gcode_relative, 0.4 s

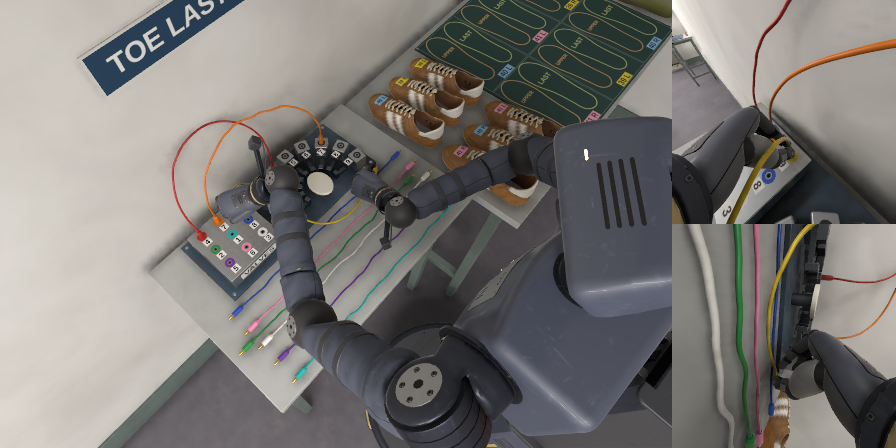R 540 -160 25, 38 -69 -62, 87 49 0, 5, tips 15 32 125, 16 60 125, 6 44 74, -10 40 66, -21 39 59. L 712 164 95, 47 -7 -88, -28 -96 -7, 0, tips 17 -39 125, 17 -55 126, 7 -44 69, -10 -41 61, -21 -40 55. Base. Camera 110 329 1056, 35 -29 -89, -69 -73 -3

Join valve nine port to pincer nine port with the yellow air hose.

T1 G91 G1 X3.0 Y-6.1 Z-4.7 A0.0 B0.0 C0.0 S4.3
